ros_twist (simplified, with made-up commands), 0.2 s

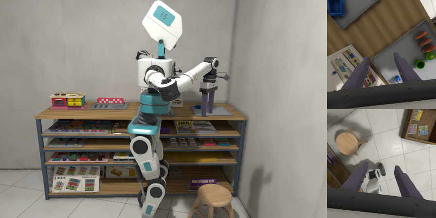R 352 -328 240, 0 0 -100, -48 -88 0, 70. L 135 605 168, 11 -4 -99, -34 -94 0, 66. Base. Camera 217 -1515 565, -8 96 -26, 100 9 2

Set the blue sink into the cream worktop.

right_twist: {linear: {x: 0.000, y: 0.000, z: 0.000}, angular: {x: 0.00, y: 0.00, z: 0.00}}
right_gripper: {position: 0.070}
left_twist: {linear: {x: 0.082, y: 0.018, z: -0.035}, angular: {x: 0.03, y: 0.03, z: -0.04}}
left_gripper: {position: 0.066}
cmd_vel: {linear: {x: 0.000, y: 0.000}, angular: {z: 0.00}}
